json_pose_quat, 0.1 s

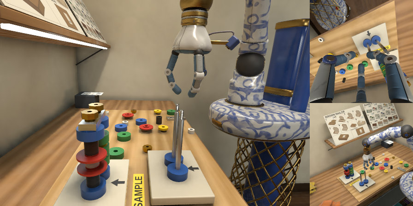R 474 205 222, 1 0 -100, 93 37 1, 32, tips 0 -25 146, 20 12 146, -21 11 146. Base. Camera 713 600 300, -35 -91 -25, -94 35 4
{"arm": {"position": [0.474, 0.205, 0.222], "rotation": [0.004, 0.561, 0.828, 0.002], "gripper": 0.032, "thumb": [0.000, -0.025, 0.146], "index": [0.020, 0.012, 0.146], "middle": [-0.021, 0.011, 0.146]}, "base": [0.000, 0.000, 0.000]}

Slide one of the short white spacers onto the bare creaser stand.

{"arm": {"position": [0.445, 0.167, 0.198], "rotation": [0.001, 0.530, 0.848, -0.002], "gripper": 0.034, "thumb": [0.000, -0.026, 0.147], "index": [0.022, 0.013, 0.147], "middle": [-0.022, 0.012, 0.146]}}
